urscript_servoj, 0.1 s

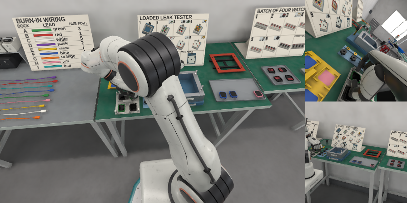R joints -36 33 93 -59 97 109, 547 204 13, -2 -2 -100, -1 -100 2, 20, tips 24 38 155, 24 95 157, 9 63 89, -14 60 80, -31 60 72. Torso joints 416. Base. Head -6 54. Camera 15 150 673, 58 -6 -81, -10 -99 0
servoj([-0.6280, 0.5766, 1.6205, -1.0343, 1.6970, 1.8957])
rq_move(217)
set_thumb([0.024, 0.038, 0.155])
set_index([0.024, 0.095, 0.157])
set_middle([0.009, 0.063, 0.089])
set_ring([-0.014, 0.060, 0.080])
set_little([-0.031, 0.060, 0.072])
set_torso([0.416])
set_base([0.000, 0.000, 0.0000])
set_head([-0.1045, 0.9410])

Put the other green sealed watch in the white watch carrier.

servoj([-0.6405, 0.5430, 1.6170, -1.0486, 1.7475, 1.8639])
rq_move(219)
set_thumb([0.024, 0.039, 0.155])
set_middle([0.009, 0.062, 0.096])
set_ring([-0.014, 0.057, 0.084])
set_little([-0.031, 0.059, 0.074])
set_base([0.000, 0.000, -0.0001])
set_head([-0.1060, 0.9408])
